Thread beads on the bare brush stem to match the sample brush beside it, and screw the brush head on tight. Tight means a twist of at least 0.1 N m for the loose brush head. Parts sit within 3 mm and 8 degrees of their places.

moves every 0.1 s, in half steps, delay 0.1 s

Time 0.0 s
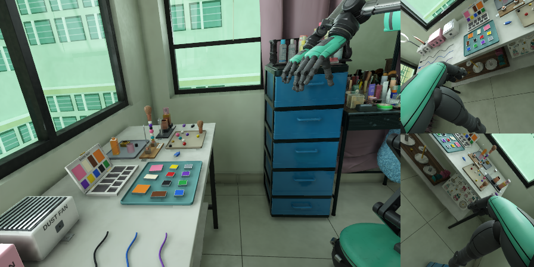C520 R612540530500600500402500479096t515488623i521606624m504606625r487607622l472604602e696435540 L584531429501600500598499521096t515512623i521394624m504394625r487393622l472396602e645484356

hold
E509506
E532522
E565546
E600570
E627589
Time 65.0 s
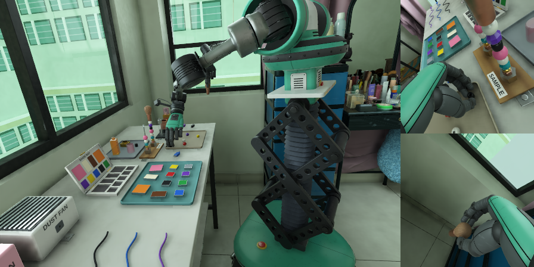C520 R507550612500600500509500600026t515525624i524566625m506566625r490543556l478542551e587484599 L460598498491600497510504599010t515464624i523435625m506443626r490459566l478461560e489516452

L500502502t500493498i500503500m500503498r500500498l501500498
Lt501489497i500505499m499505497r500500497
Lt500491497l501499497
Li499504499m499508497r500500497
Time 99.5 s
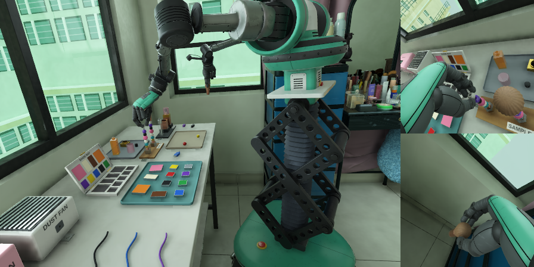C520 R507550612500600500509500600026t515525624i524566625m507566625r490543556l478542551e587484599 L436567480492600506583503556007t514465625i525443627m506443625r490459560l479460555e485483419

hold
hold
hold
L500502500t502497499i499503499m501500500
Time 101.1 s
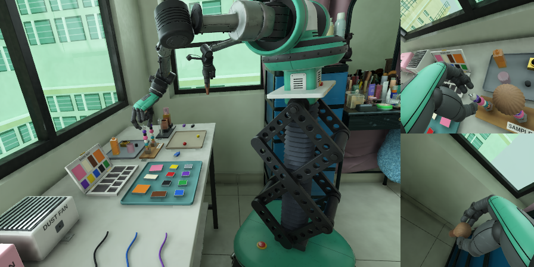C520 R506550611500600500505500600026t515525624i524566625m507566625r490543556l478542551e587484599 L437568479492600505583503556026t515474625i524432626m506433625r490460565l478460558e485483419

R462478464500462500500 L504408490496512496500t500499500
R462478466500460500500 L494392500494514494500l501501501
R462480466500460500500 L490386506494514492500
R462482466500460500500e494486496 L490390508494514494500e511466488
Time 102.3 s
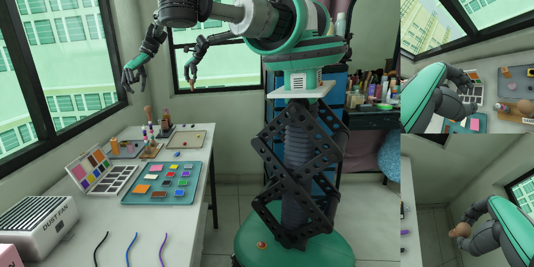C520 R483538589500600500430500571026t515525624i524566625m507566625r490543556l478542551e582479596 L436531479500600500591500542024t515473625i524433626m506433625r490460566l479461560e490473409

R476486453498460500500
R480488451498462500500
R482490449500462500500e494494496
R489492447500460500500
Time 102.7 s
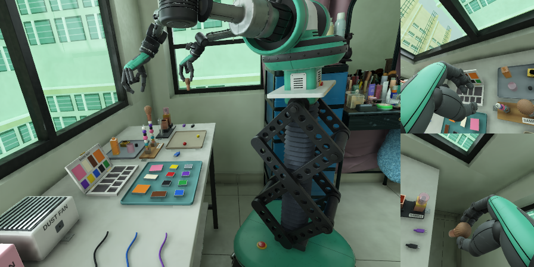C520 R479535579500600500413500549026t515525624i524566625m507566625r490543556l478542551e580479595 L436531479500600500591500542024t515473625i524433626m506433625r490460566l479461560e490473409

R495492446500460500500
R503496446498460500500
R513500447498462500500
R518502449498462500500
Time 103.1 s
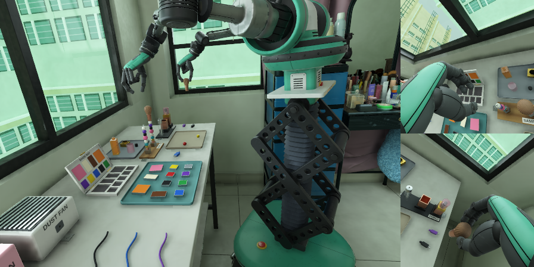C520 R478534568500600500403500523026t515525624i524566625m507566625r490543556l478542551e580479595 L436531479500600500591500542024t515473625i524433626m506433625r490460566l479461560e490473409

R522504449500460500500
R526508453500460500500e516502509
R528508455498460500500
R530506455498462500500
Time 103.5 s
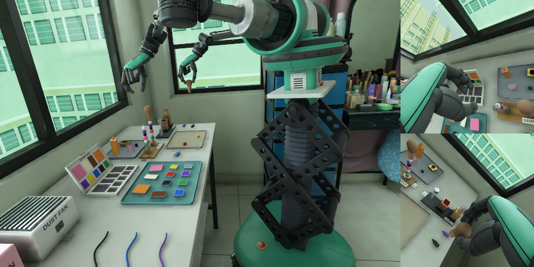C520 R482535558499600500400499495026t515525624i524566625m507566625r490543556l478542551e582480596 L436531479500600500591500542024t515473625i524433626m506433625r490460566l479461560e490473409

R534508456498462498500
R536510458500460498500
R536510460500460500500
R538510462498460500500
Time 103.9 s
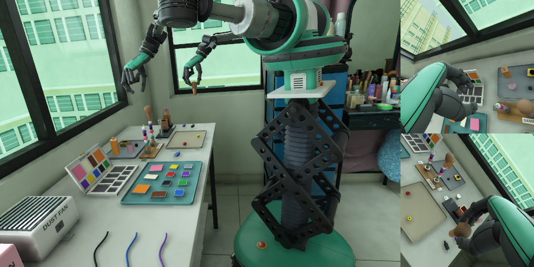C520 R489537549500600500405500468026t515525624i524566625m507566625r490543556l478542551e585482598 L436531479500600500591500542024t515473625i524433626m506433625r490460566l479461560e490473409

R540510462498460500500
R540510464498460498500
R540510464500462498500e506506502
R542510464500462498500
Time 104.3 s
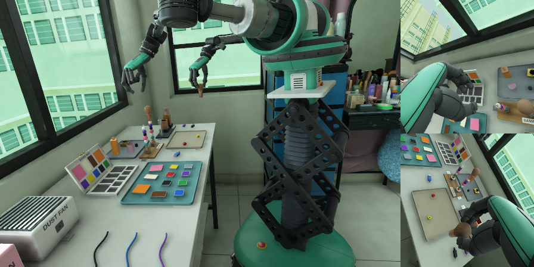C520 R497539542499600500418499443026t515525624i524566625m507566625r490543556l478542551e587485599 L436531479500600500591500542024t515473625i524433626m506433625r490460566l479461560e490473409

R542512464500460500500
R544512466498460500500
R544510468498460500500
R544512468500460498500 L500498500
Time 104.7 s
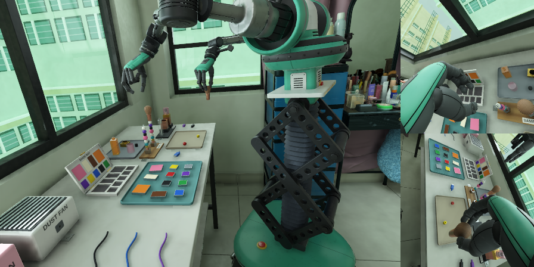C520 R506542534499600500437499423026t515525624i524566625m507566625r490543556l478542551e589487599 L436531479500600500591500542024t515473625i524433626m506433625r490460566l479461560e490473409

R542512468500460498500
R533510474500470498500t500511497i499495499m500496499
R519504487500484500500
hold
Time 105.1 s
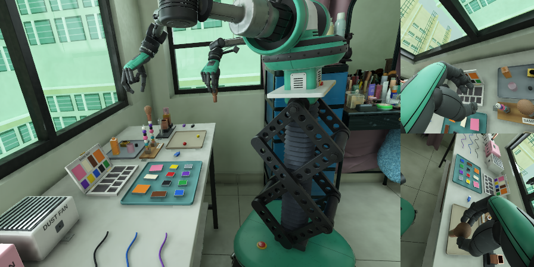C520 R513544529500600500457500410026t515525624i524566625m507567625r490543556l478542551e589491599 L436531479500600500591500542024t515473625i524433626m506433625r490460566l479461560e490473409

hold
hold
B502501505
B509506519
B517511536
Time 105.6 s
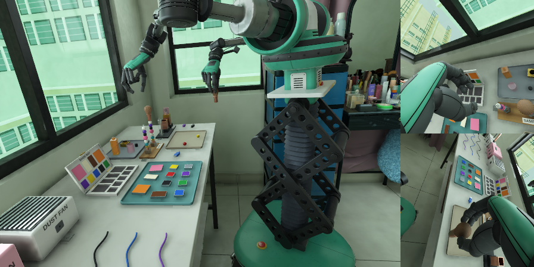C520 R513544528499600500458500409026t514525624i524566626m507567626r490543556l478542551e588491599 L436531478500600500591500542024t515473625i524433626m506433625r490460566l479461560e490473409

B522514545
L488508497 B520513542
B514509527
B505503511
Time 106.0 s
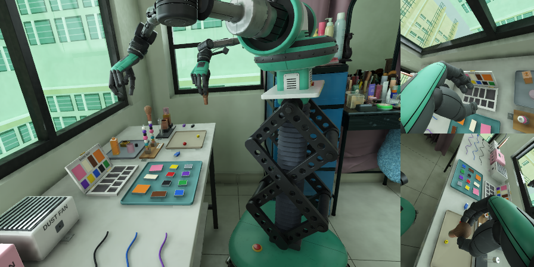C520 R499544520500600500468500405026t514525624i524566626m507567626r490543556l478542551e566491598 L428531461500600500586500552024t515473625i524433626m506433625r490460566l479461560e489473398

B500500502
B499500502
B502501504
B503502506
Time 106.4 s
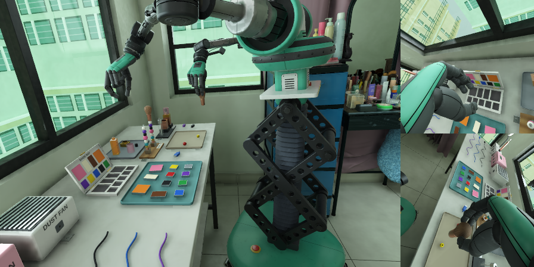C520 R498544518499600500470499405026t514525624i524566626m507567626r490543556l478542551e562491598 L428530458500600500584500554024t515473625i524433626m506433625r490460566l479461560e490473396

B505502508
B505503510
B506503511
Rt502510498m499494498 B505504512
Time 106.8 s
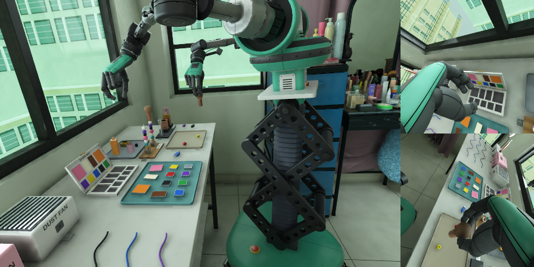C520 R494544515500600500473500404026t514525624i524566626m507567626r490543556l478542551e556491597 L425531454500600500583500556024t515473625i524433626m506433625r490460566l479461560e490473393

B506504513
B507504514
B508504515
B508505516
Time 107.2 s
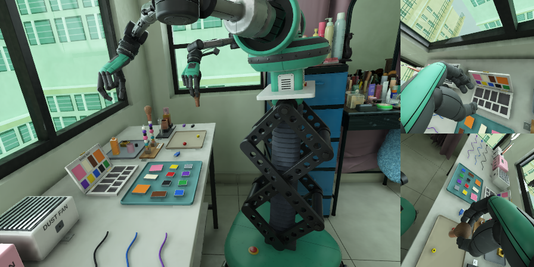C520 R491544512499600500476500403026t515525624i524566626m506566626r490543556l478542551e551491596 L424531448500600500581500558024t515473625i524433626m506433625r490460566l479461560e490473391

B508505517
B508505518
B508505518
B509506519
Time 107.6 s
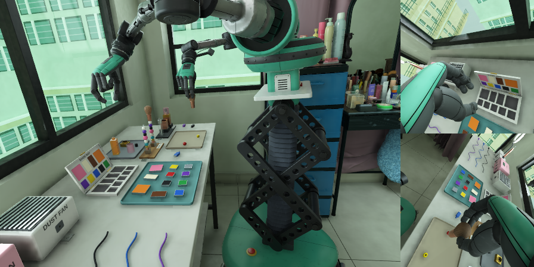C520 R485544508499600500480500402026t515525624i524566626m506566626r490543556l478542551e542491594 L422531441500600500578500562024t515473625i524433626m506433625r490460566l479461560e491473386

Rt500511497m500495498 B509506519
B509505519
B509505518
B509505518
